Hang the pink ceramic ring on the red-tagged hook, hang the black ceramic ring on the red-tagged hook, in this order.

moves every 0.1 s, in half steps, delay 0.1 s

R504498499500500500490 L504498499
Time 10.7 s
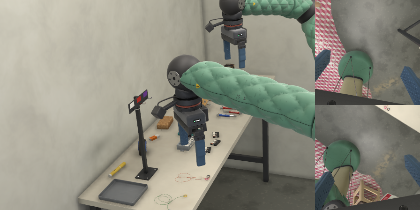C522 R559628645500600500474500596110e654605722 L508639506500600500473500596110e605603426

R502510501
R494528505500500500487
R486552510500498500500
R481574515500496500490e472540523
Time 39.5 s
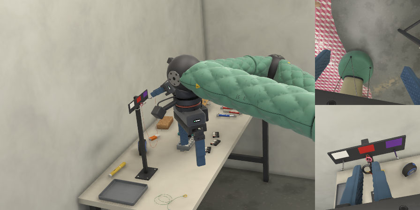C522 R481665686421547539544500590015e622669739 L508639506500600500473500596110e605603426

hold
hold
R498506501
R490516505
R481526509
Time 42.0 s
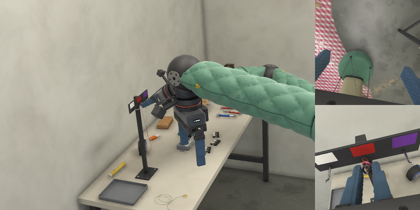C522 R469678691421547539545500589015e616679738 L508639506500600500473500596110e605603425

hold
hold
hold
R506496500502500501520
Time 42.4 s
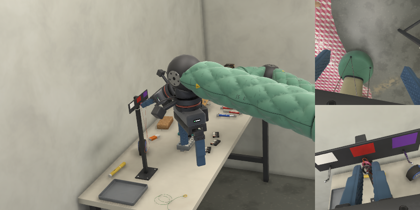C522 R469678691421547539545500589015e616679738 L508639506500600500473500596110e605603425

hold
hold
hold
R509492499
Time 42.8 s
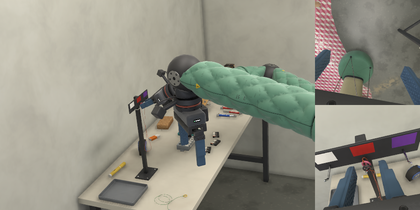C522 R470678691421547540545500589035e616679738 L508639506500600500473500596110e605603425

R519488491
R536478484498500499500
R553466477495500494500
R563450473493500488540
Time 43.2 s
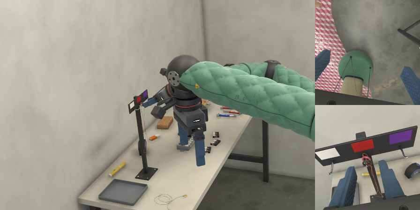C522 R476675688422549539545500589035e620672739 L508639506500600500473500596110e605603425

R566436468490500478540
R559432472489500476540e429606480
R544438478490498478540
R529448486493500483540
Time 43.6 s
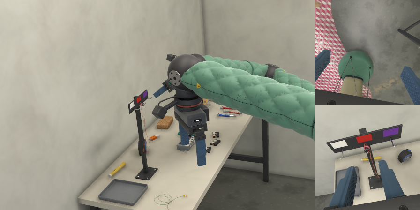C522 R487661682430562535544500590035e612683736 L508639506500600500473500596110e605603426

R520458489495500490540
R515468492497500495540
R512482495501502498540
R507492498500502500526
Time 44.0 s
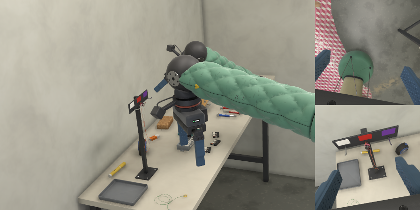C522 R490656681434567533545500589104e603690732 L508639505500600500473500596110e605603425

hold
R500500500
hold
hold
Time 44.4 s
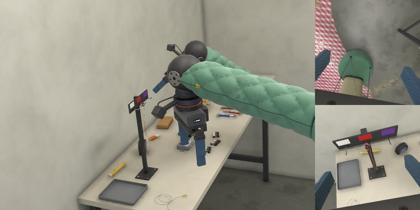C522 R490656681434567533545500589110e603691732 L507639506500600500473500596110e605603426

hold
hold
hold
hold
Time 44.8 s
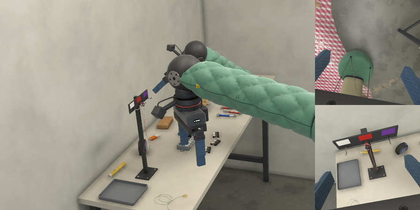C522 R490656681434567533545500589110e603691732 L508639506500600500473500596110e605603425

hold
hold
hold
hold
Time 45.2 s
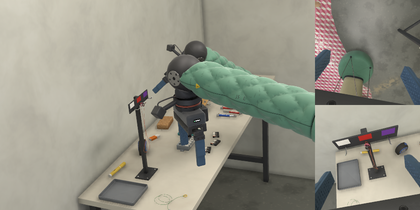C522 R490656681434567533545500589110e603691732 L508639506500600500473500596110e605603426

hold
R504496499
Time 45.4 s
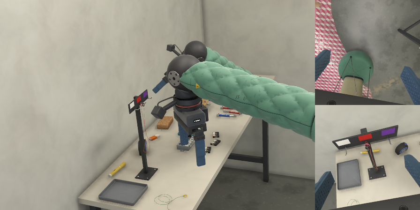C522 R490656681434567533545500589110e603691732 L508639506500600500473500596110e605603425

done
